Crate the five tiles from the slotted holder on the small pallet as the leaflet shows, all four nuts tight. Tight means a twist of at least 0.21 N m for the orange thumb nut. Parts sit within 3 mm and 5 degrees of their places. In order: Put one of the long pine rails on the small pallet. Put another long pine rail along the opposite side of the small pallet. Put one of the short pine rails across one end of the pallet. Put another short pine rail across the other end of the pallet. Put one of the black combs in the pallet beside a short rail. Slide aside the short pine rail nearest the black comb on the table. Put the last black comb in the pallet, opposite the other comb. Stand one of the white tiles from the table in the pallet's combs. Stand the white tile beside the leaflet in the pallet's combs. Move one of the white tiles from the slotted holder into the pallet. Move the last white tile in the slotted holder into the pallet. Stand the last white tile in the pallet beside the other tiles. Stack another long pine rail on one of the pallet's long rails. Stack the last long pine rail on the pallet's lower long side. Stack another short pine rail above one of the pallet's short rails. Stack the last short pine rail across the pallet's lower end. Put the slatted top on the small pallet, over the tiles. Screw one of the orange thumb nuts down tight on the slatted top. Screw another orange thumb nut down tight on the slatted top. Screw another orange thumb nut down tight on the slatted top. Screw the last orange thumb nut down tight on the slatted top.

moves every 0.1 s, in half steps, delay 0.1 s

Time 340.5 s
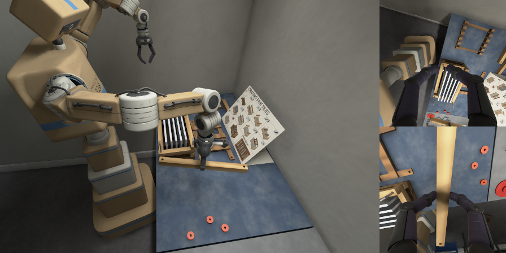C542 R517648360500600500490500400019t500482645i500518645e469564340 L439604515500600500591500542014t500516646i500485646e386525532

R447496572500532500500e501484510
R434496591500540500500e503488516
R425494604500544500500e508486529
R423496606500546500500e511486539
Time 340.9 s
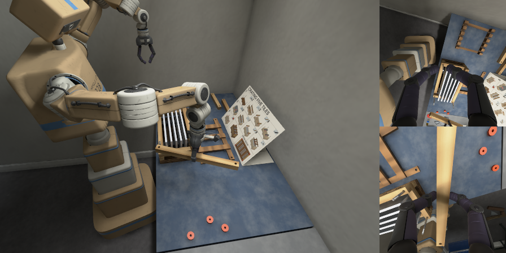C542 R507648375500600500467500406019t500482645i500518645e469561342 L440604515500600500591500542014t500516646i500485646e386526532

R425496606500548500500e514484553
R425496604502548502500e514488561
R427496602502546502500i500464480e515494567
R425496602500546502500e514496577
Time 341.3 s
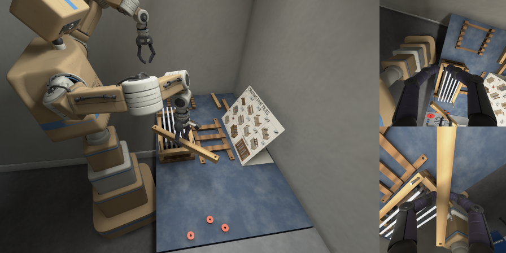C542 R493648396500600500438500421019t500482645i500518645e472558353 L440604515500600500591500542014t500516646i500485646e386525532

R427496604500548500500e508486588
R427498602502548500500e503488592
R427496602502546500500
R427496600502546502500
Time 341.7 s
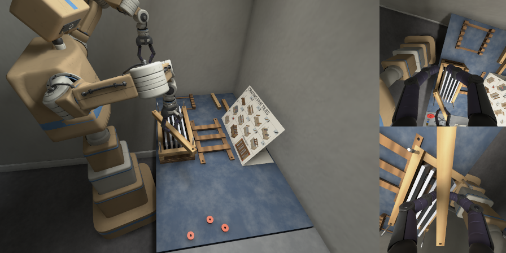C542 R478648417501600499416500446019t500482645i500518645e473556371 L439604515500600500591500542014t500516646i500485646e386525532

R427496602500546502500e487504599
R431498595500546502500e475494602
R440496581500538500500e472494588
R456496557502526500500e480502558
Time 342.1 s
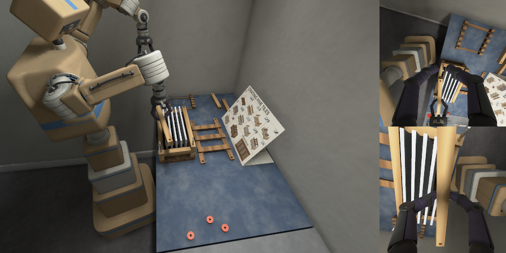C542 R464648438500600499403499475019t500482645i500518645e469555391 L439604515500600500591500542014t500516646i500485646e386525532

R476498530502514500500
R492498507502506500500
hold
R500496496
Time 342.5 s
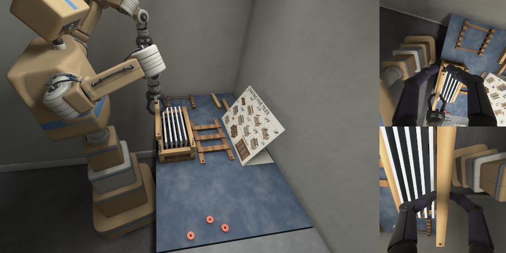C542 R460648444500600500401500484019t500482645i500518645e467556395 L439604515500600500591500542014t500516646i500485646e386526532

hold
hold
hold
hold
R500498496
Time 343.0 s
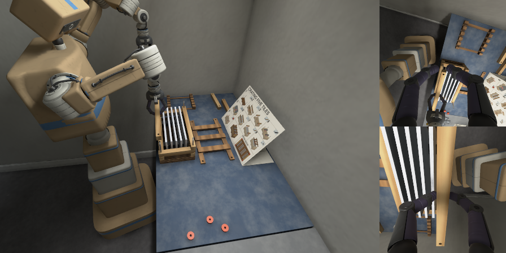C542 R460648444500600500401500484019t500482645i500518645e467556395 L439604515500600500591500542014t500516646i500485646e386526532

hold
hold
hold
R498508494
R499518492
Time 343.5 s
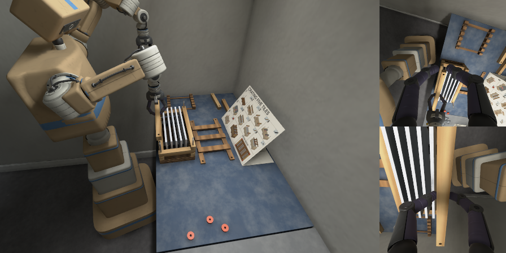C542 R460648443500600500401500484019t500482645i500518645e468557395 L439604515500600500591500542014t500516646i500485646e386526532

R499516492
hold
hold
hold
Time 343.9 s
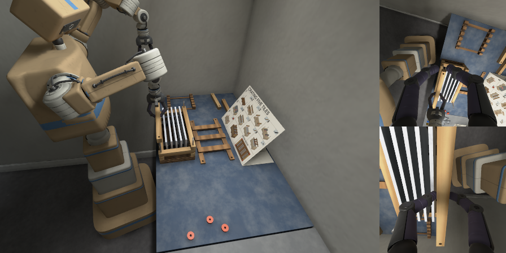C542 R460651442500600500401500484019t500482645i500518645e468558394 L439604515500600500591500542014t500516646i500485646e386526532

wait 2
R496498498
R496500498
R496504498
R498506496
R498508496
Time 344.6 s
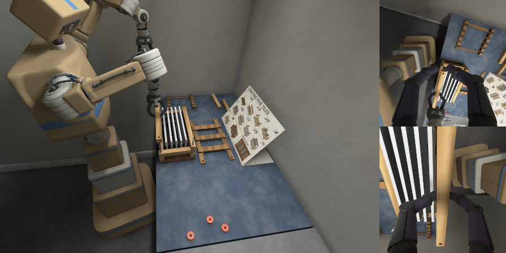C542 R460652442500600500401500484019t500482645i500518645e469559395 L439604515500600500591500542014t500516646i500485646e386526532

R498508498
R498508498
R498508498
R498508498
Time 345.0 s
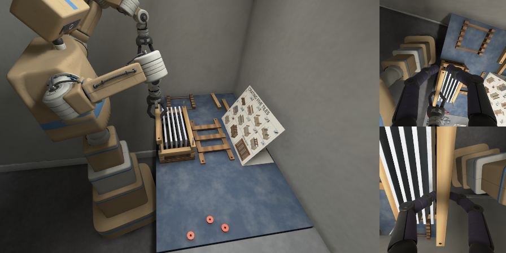C542 R460654442500600500401500484019t500482645i500518645e469561395 L439604515500600500591500542014t500516646i500485646e386526532

R498508498t500524489i500463479
R498508498
R498508498
R498508498
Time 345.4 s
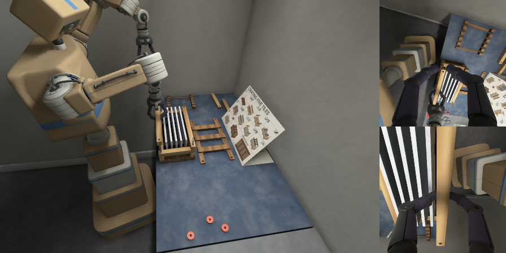C542 R460656442500600500401500484019t500482645i500518645e469562395 L439604515500600500591500542014t500516646i500485646e386526532

R498508498
R498508498
R498508498
R498508498
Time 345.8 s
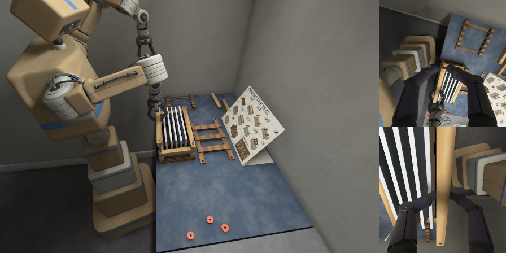C542 R460659442500600500401500484019t500482645i500518645e469564396 L439604515500600500591500542014t500516646i500485646e386526532

R498506498
hold
hold
hold
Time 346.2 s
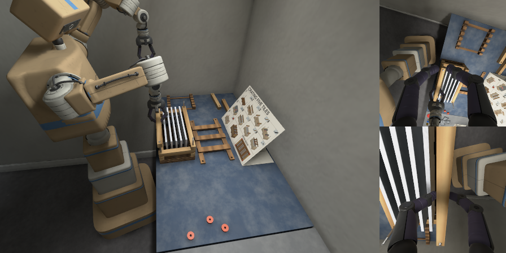C542 R460660442500600500401500484019t500482645i500518645e469565396 L439604515500600500591500542014t500516646i500485646e386526532

R498498498t500519493i500470485
R498504498t500514495i500476489
R498508498t500510497i500483493
R498508498t500509497i500486494
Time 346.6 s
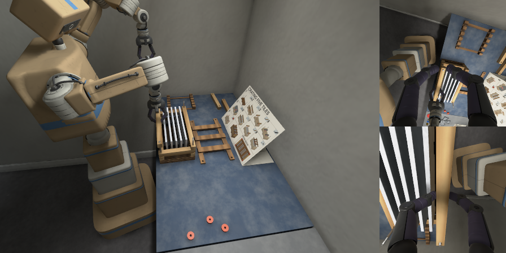C542 R460661442500600500401500484020t500481646i500518645e469566396 L439604515500600500591500542014t500516646i500485646e386526532

R498508496t500508498i500488496
R498508496t500507498i500489496
R498510498t500506498i500490497
R498510498i500491497
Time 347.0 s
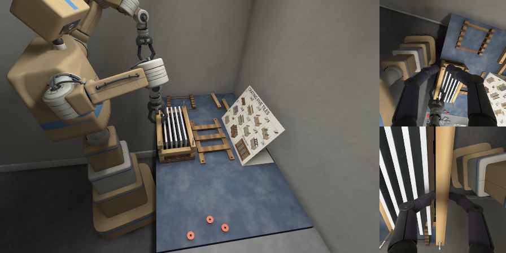C542 R460664442500600500401500484021t500480646i500518645e469567397 L439604515500600500591500542014t500516646i500485646e386526532

R498510498t500506498i500492497
R498508498
R498506498i500492497
Rt500505498
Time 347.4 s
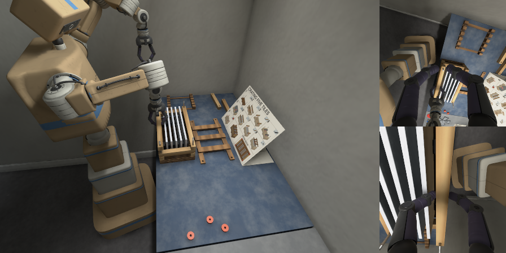C542 R460666442500600500401500484021t500480646i500518646e470569397 L439604515500600500591500542014t500516646i500485646e386526532

R498500498t500503499i500496499
Rt500501500i500499500
Rt500498500i500502500
R498496498t500496500i500504500
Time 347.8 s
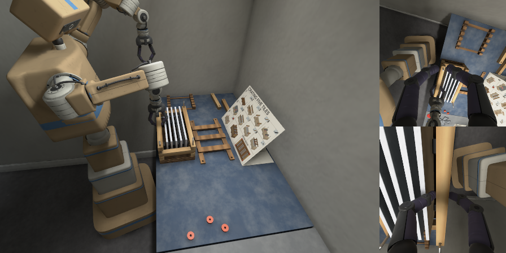C542 R460667442500600500401500484023t500479646i500519646e470569397 L439604515500600500591500542014t500516646i500485646e386526532

R496494498t500496500
R496494496i500502500
R496496496
Rt500498500
